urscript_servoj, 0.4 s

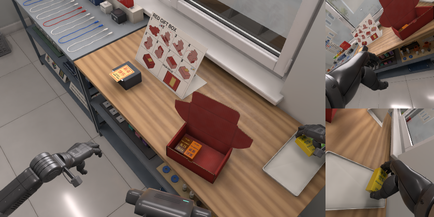R joints 109 85 -105 66 112 -57 -52, 466 -645 114, 6 -16 -99, 92 38 -1, 80, tips 16 0 125, 21 95 126, 4 95 125, -13 95 122, -27 93 107. L joints 71 80 -56 130 83 -54 14, 417 234 171, 14 -11 -98, -78 60 -18, 65, tips 15 -7 124, 21 -86 126, 4 -86 125, -13 -87 122, -28 -90 109. Torso joints 231. Base. Camera -97 -5 1115, 62 -4 -78, -7 -100 -1
servoj([1.9108, 1.4878, -1.8330, 1.1537, 1.9597, -0.9950, -0.8999]) # right
rq_move(42) # right
set_thumb([0.016, 0.000, 0.125]) # right
set_index([0.021, 0.095, 0.126]) # right
set_middle([0.004, 0.095, 0.125]) # right
set_ring([-0.013, 0.095, 0.122]) # right
set_little([-0.027, 0.093, 0.107]) # right
servoj([1.2443, 1.3991, -0.9695, 2.2753, 1.4524, -0.9504, 0.2453]) # left
rq_move(83) # left
set_thumb([0.015, -0.007, 0.124]) # left
set_index([0.021, -0.086, 0.126]) # left
set_middle([0.004, -0.086, 0.125]) # left
set_ring([-0.013, -0.087, 0.122]) # left
set_little([-0.028, -0.090, 0.109]) # left
set_torso([0.231])
set_base([0.000, 0.000, 0.0000])

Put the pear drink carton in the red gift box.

servoj([1.9459, 1.5138, -1.8080, 1.4963, 1.4799, -0.9497, -0.1195]) # right
rq_move(82) # right
set_thumb([0.015, 0.019, 0.125]) # right
set_index([0.020, 0.086, 0.127]) # right
set_middle([0.004, 0.090, 0.125]) # right
set_ring([-0.013, 0.092, 0.122]) # right
set_base([0.000, 0.000, 0.0001])
